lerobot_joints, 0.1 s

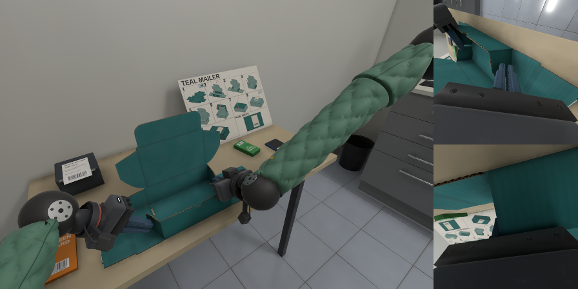R joints 115 17 -124 113 36 -69 116, 821 56 47, 87 3 -50, -4 100 0, 3. L joints 56 57 -45 102 109 -78 40, 777 295 46, 5 -70 -71, -3 71 -71, 5. Torso joints 461. Base. Camera 385 313 504, 73 -43 -54, -52 -85 -2
{"right_j1.pos": 115.2, "right_j2.pos": 17.5, "right_j3.pos": -124.4, "right_j4.pos": 113.4, "right_j5.pos": 36.5, "right_j6.pos": -68.7, "right_j7.pos": 116.3, "right_grip.pos": 2, "left_j1.pos": 56.0, "left_j2.pos": 57.2, "left_j3.pos": -45.0, "left_j4.pos": 101.6, "left_j5.pos": 108.8, "left_j6.pos": -78.2, "left_j7.pos": 39.7, "left_grip.pos": 5, "t1.pos": 461.2, "forward.pos": 0.0, "left.pos": 0.0, "turn_left.pos": 0.0}

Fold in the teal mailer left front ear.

{"right_j1.pos": 115.2, "right_j2.pos": 17.7, "right_j3.pos": -124.4, "right_j4.pos": 113.6, "right_j5.pos": 36.3, "right_j6.pos": -68.1, "right_j7.pos": 115.9, "right_grip.pos": 0, "left_j1.pos": 58.1, "left_j2.pos": 53.1, "left_j3.pos": -46.4, "left_j4.pos": 98.9, "left_j5.pos": 109.8, "left_j6.pos": -82.0, "left_j7.pos": 40.8, "left_grip.pos": 7, "t1.pos": 461.1, "forward.pos": 0.0, "left.pos": 0.0, "turn_left.pos": 0.0}
